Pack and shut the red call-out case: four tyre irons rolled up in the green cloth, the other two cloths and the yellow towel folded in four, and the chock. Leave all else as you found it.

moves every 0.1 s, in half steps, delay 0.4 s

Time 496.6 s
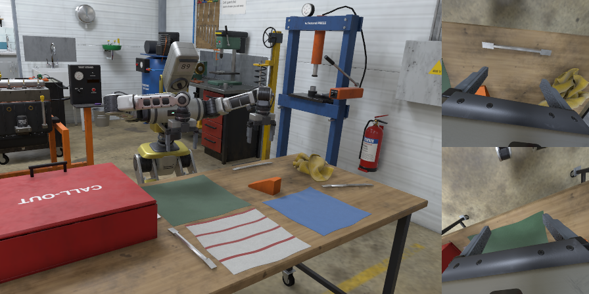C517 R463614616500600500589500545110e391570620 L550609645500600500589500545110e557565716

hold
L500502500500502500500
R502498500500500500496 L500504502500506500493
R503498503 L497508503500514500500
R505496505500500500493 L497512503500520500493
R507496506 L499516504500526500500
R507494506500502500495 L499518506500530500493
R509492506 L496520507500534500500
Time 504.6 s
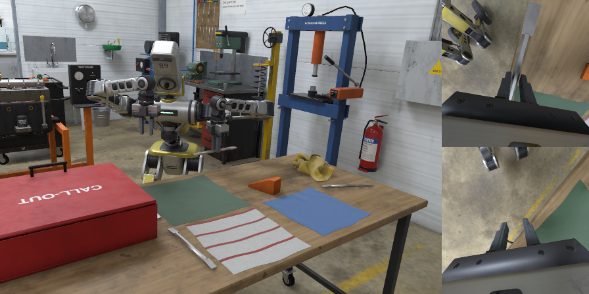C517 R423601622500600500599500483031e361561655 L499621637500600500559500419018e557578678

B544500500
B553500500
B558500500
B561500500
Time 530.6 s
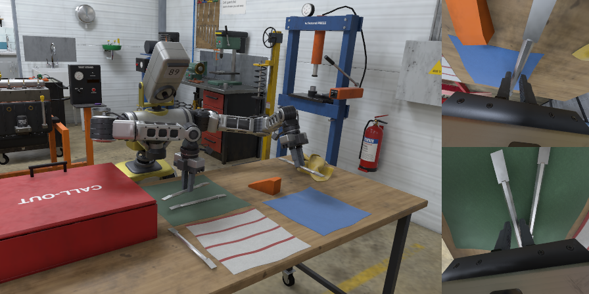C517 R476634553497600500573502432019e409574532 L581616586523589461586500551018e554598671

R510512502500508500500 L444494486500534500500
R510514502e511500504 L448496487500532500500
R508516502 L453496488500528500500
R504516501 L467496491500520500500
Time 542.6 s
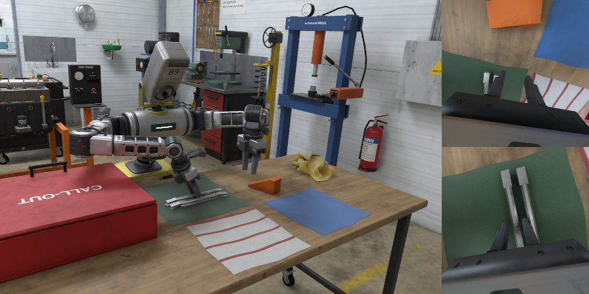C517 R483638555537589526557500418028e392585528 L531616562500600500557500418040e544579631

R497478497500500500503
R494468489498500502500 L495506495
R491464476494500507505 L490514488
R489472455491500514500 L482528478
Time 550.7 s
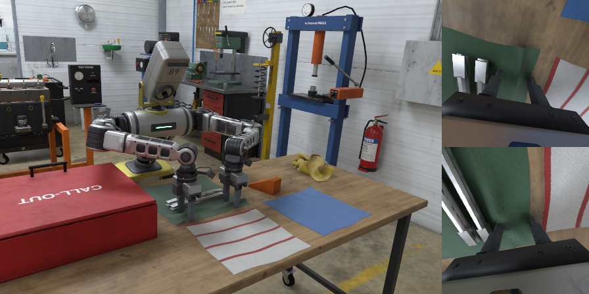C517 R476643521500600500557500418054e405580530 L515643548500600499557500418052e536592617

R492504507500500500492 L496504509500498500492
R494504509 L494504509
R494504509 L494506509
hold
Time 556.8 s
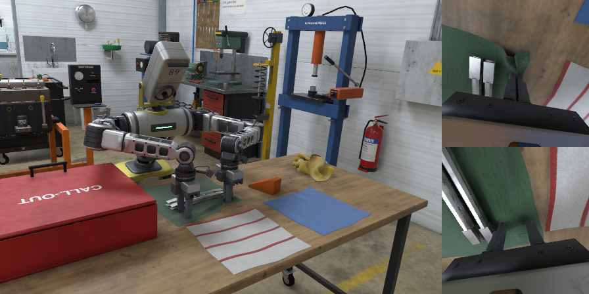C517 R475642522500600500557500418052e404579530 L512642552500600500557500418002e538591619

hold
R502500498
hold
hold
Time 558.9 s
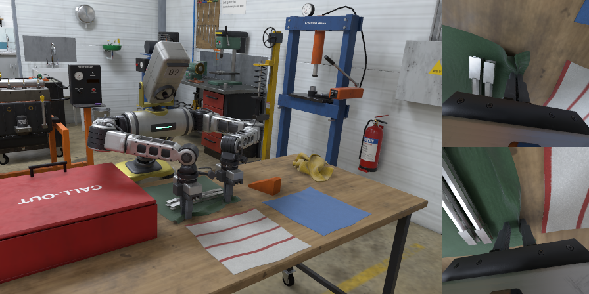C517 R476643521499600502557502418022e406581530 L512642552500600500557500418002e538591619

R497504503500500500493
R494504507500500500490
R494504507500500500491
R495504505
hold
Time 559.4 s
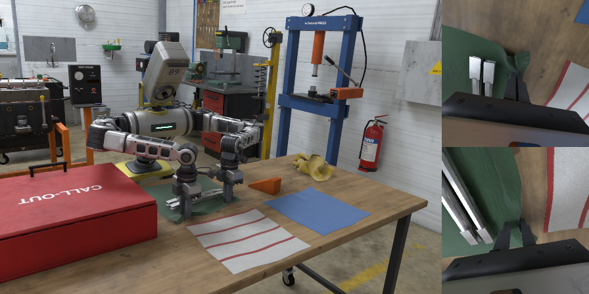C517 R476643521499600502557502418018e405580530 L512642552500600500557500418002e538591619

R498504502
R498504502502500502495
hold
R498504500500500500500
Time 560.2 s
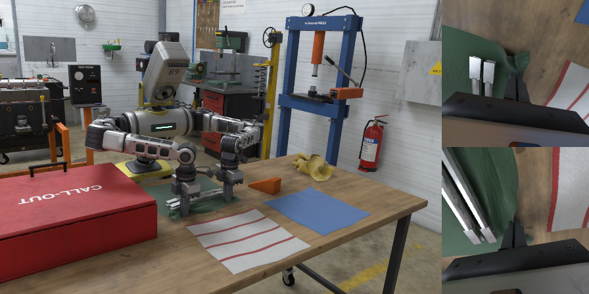C517 R475643523499600502557502418002e404580530 L512642552500600500557500418002e538591619

R494490509 L496486507
R492482510 L494478509
R492478510498500500500 L492476510
R492478510 L492478510
R491478512 L494478511
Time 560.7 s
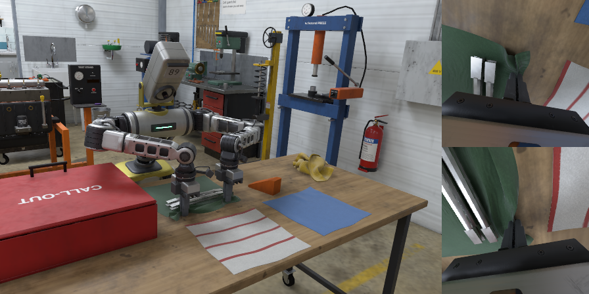C517 R474642523499600502557502418002e403580530 L511641553500600500557500418002e539591620

R491478512 L494478509
R493478513500500498500 L494482507
R494480511498500498500 L497490505
R494484509 L500496502
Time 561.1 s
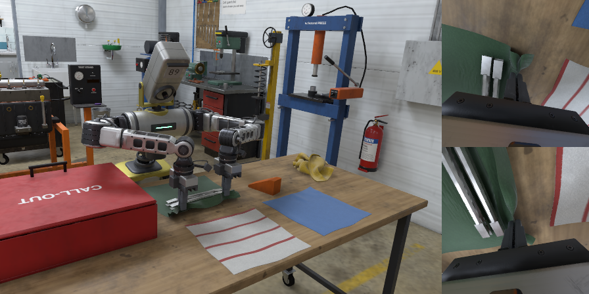C517 R473638526499600501557501418002e402578530 L510636555500600500557500418002e539589621

R497490505
hold
hold
hold
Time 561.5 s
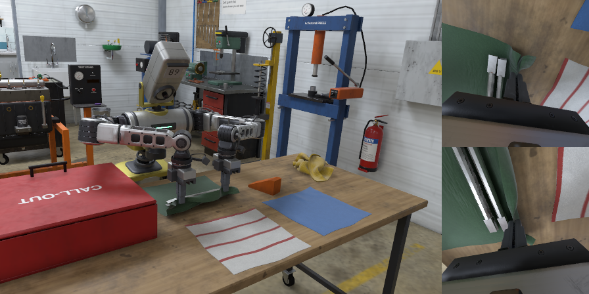C517 R471633528500600500557500418002e399575530 L509633557500600500557500418002e540588621

R498498502497500497500e494492501 L498498502497500497500
R494492507493500494500e485486501 L497496505493500494500
R491484512488500491500 L494494509488500491500
R488480518484500488500 L492492510484500488500e512488519
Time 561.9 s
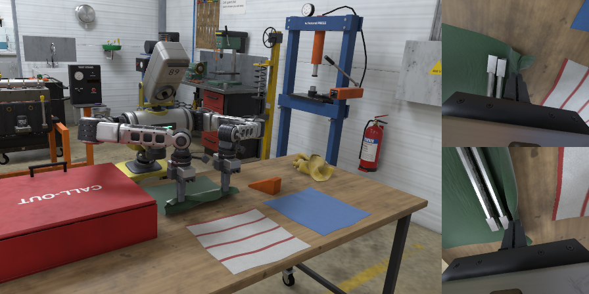C517 R471632529500600500557500418002e399575530 L509633557500600500557500418002e540588621

R485478521482500488500 L491492512481500486500e513484523
R482482525481500486500 L491494514479502485500
R482488525479500485500 L490498516481500486500
R482494527477500485500 L488498516481500486500
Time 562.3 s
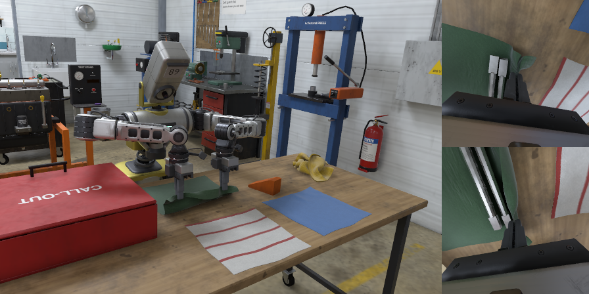C517 R469630531506599491557489418002e394571530 L508632558506599491557489419002e542586624

R480504526477500485500 L488502516481500486500
R482510525479500485500 L490502516481500486500
R483516523482500488500e487494501 L491504514480500488500
R483518523482500488500 L491508514482500488500
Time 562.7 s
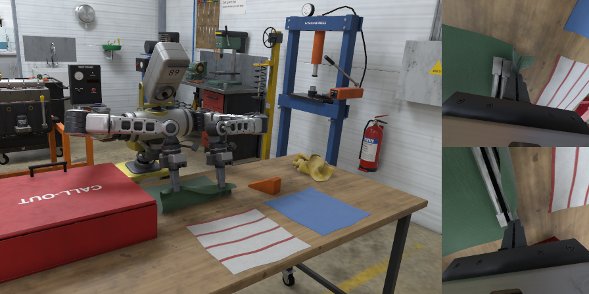C517 R465627537517595475555470422002e386569531 L505632561517596476555470422002e544585629

R485520521482500488500 L489510514483500486500
R485524521486500489500 L489510512484500488500
R488520516490500492500 L494508511488500491500
R492514510491500494500 L496506507491500494500
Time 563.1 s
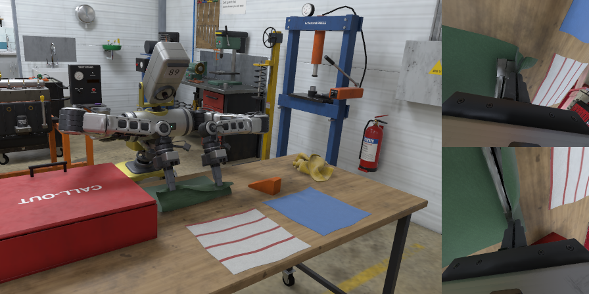C517 R462629541526589463551455427002e383568531 L504632564525590463551456427002e545585631

R497506505
hold
hold
hold
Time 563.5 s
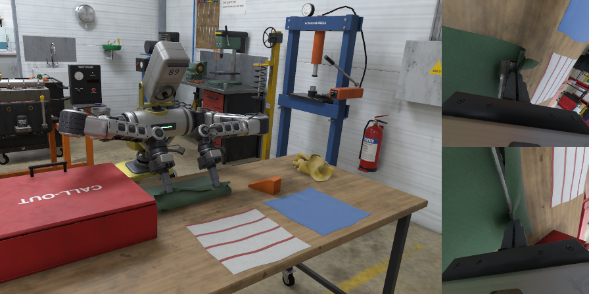C517 R459634545532583454547444432002e384570531 L502634567532583454547444432002e545586631

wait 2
L503496497500500498513
L506492491500500498528
L509490488
L509490488500500500515
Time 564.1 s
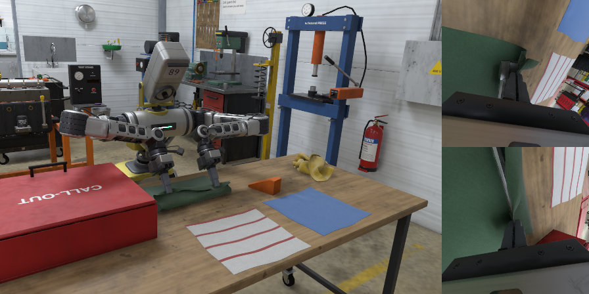C517 R459634545533582453547443433002e384570530 L502634567532582453547443433002e545586631

L508490490
L508492491
L506494493
hold
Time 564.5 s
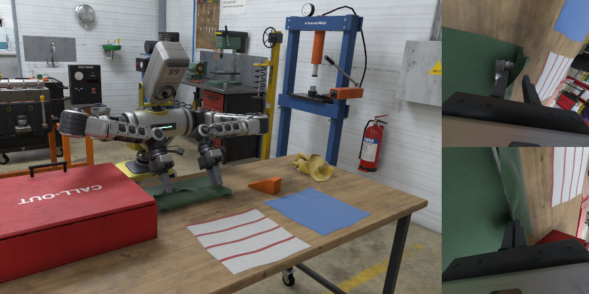C517 R459634545533582453547443433002e384570530 L503632565533582453547443432045e545585630

hold
hold
hold
hold
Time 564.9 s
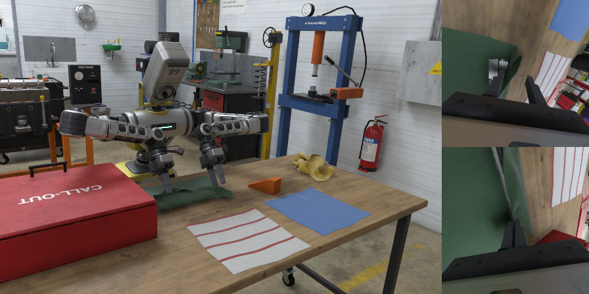C517 R459634545533582453547443433002e384570530 L504631563533582453547443432045e545585631

L500498500503500503503
L500496498507500506508
L501494494514500511500
L502492492521500515507
L500488492525500518500
L500486492528500520507
L502488492528500520500
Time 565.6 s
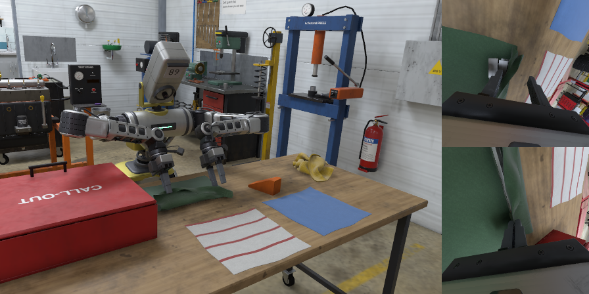C517 R459634545533582453547443433002e384570530 L504631563531584455548445431053e545584631

L502492492528500520506
L499496496528500520500
L498498498528500520504
L498500498528500520500
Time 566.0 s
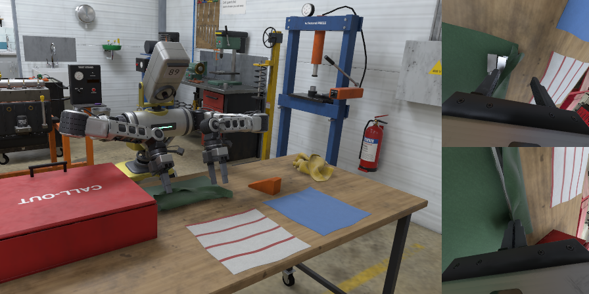C517 R459634545533582453547443433002e384570530 L505628561520594472554466423067e544583628

L498504500528500520505
L500508502531500519500e480504471
L500508502531500519505e478502471
L500508502528500520500e479500475
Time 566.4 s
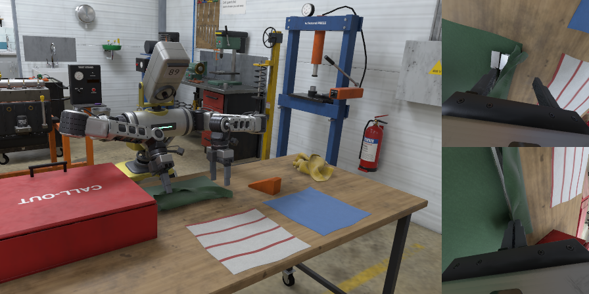C517 R459634545533582453547443433002e384570530 L504627560502600496557495418077e540584622

L500508502526500520503e477498473
L500506502523500515500e477492475
L497508503520500512500e480492479
L497518503516500512500e484506480
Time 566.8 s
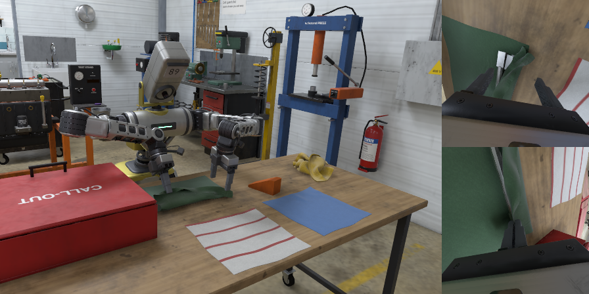C517 R459634545533582453547443433002e384570530 L504628560487597519555523420087e535585617

L497526503512500509500
L496526507511500506500
L493520513507500504500e502506502
L488512516e507494506
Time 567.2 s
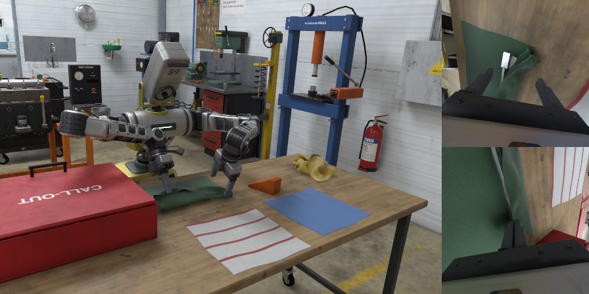C517 R459634545533582453547443433002e384570531 L504630561477591533552541425090e532584613

L486502519e512490511
L483500523e515492515
L485498523500500502495
L488492518
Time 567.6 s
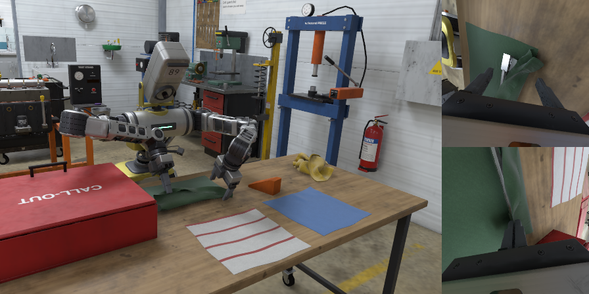C517 R459634545533582453547443433002e384570530 L503635562472587541549550429090e531587611

L494486511500500500495
L497482505
L498478502502500500495
L500478500
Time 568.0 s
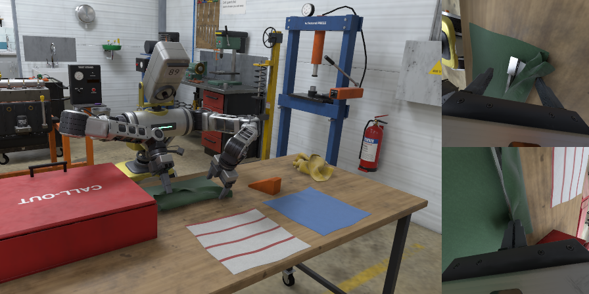C517 R459634545533582453547443433002e384570530 L499635567472587541549550429085e534585614

L500482498
L500488500
hold
hold
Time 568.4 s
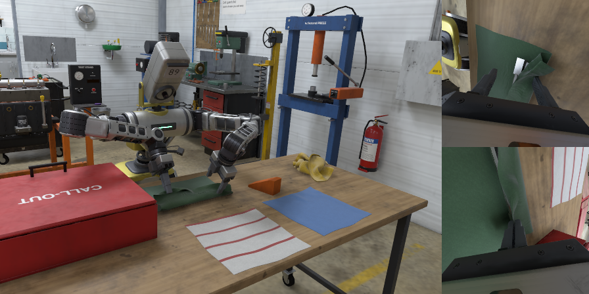C517 R459634545533582453547443433002e384570530 L498631569472587541549550429075e534583615

hold
hold
L503512495497500497487
L508522490493500494473
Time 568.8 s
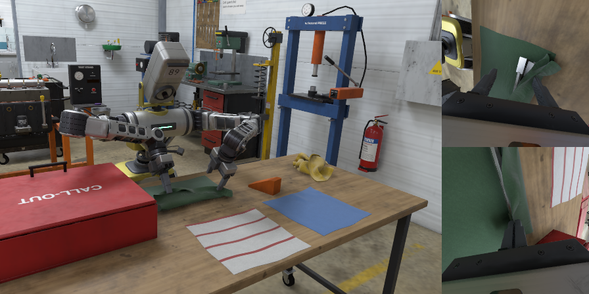C517 R459634545533582453547443433002e384570530 L498629569472587541549550429075e534583615

L509524488493500494500
L506520489491500496486
L506516491489500494500
L506512493489500494487
L506508491490500492500
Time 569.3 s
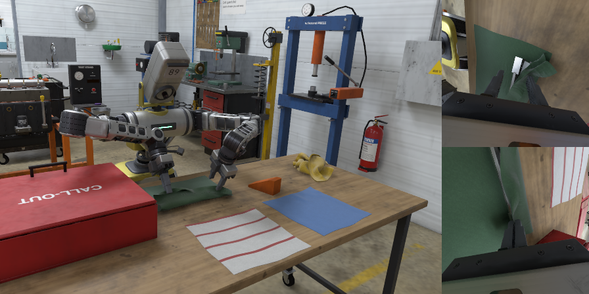C517 R459634545533582453547443433002e384570530 L500632567474588539550547427048e534583615

L506506491490500492490e504486509
L506506491487500493490
L506504493489500494497
L503502495
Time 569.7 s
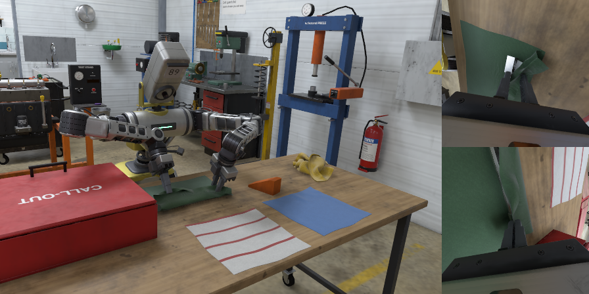C517 R459634545533582453547443433002e384570530 L501635565479593531553538424021e535584616

L500502498498498498503
hold
L500500500500500500495
hold
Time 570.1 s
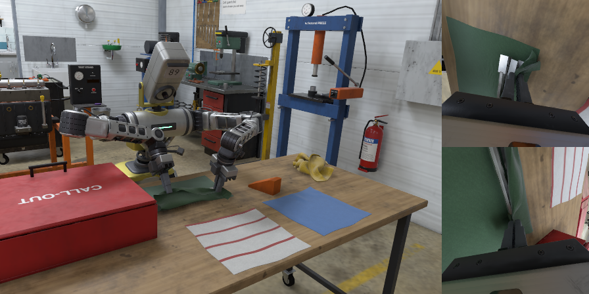C517 R459634545533582453547443433002e384570531 L502636563483595524554530421007e536582618

L500500500
hold
hold
hold
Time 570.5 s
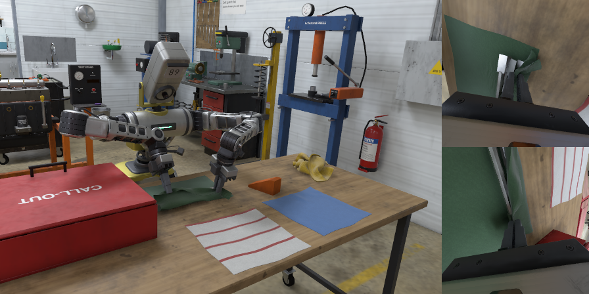C517 R459634545533582453547443433002e384570530 L502636563483596524555529422002e536582618

hold
hold
L500498500497500497500
L500496502493500494500
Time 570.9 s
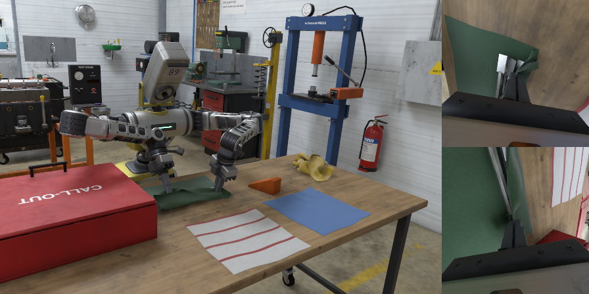C517 R459634545533582453547443433002e384570531 L502636563483596524555530422002e536582618

L499492504489500494500
L497490503488500491500
L495488505484500488500
L495486505481500486500
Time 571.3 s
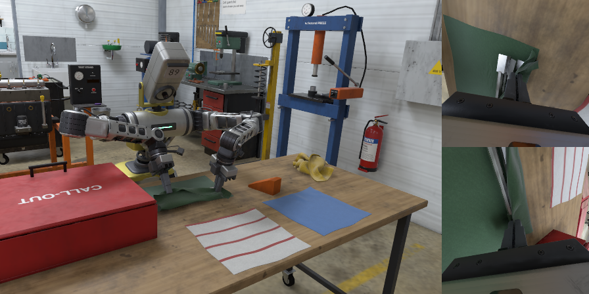C517 R459634545533582453547443433002e384570531 L502636564485596522555526421002e537581619

L497484505480500488500
L497488505484500488500
L497492503490500492500
L500494502493500494500
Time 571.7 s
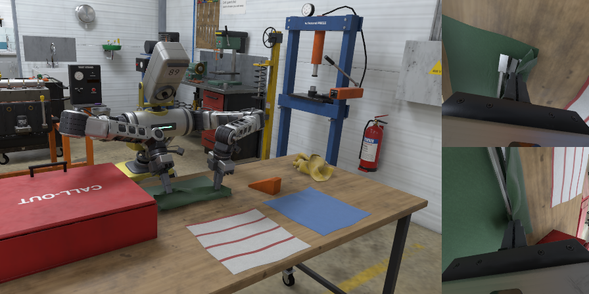C517 R459634545533582453547443433002e384570530 L501633565493599510557512419002e539578623

hold
hold
hold
hold
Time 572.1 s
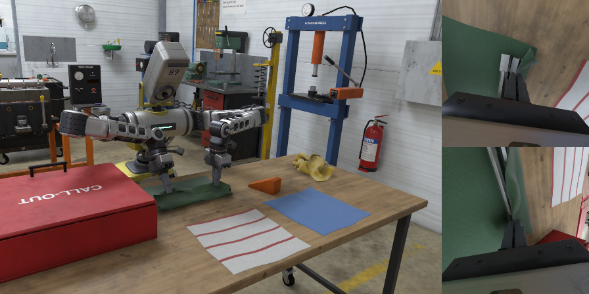C517 R459634545533582453547443433002e384570530 L501631565500600501557501418002e540575625

hold
hold
R500500502502500502500 L495502505497500497500
R497502503507500504500 L492504509493500496500
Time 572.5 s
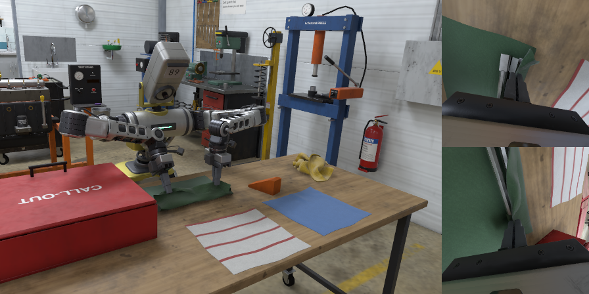C517 R459634545533582453547443433002e384570530 L501631565500600500557500418002e540575625

R496502507513500507500 L493504513491500494500
R494504509516500512500 L491506514491500494500
R492508509519500516500 L491508514491500494500
R492510510523500517500 L491508514493500494500e504494509
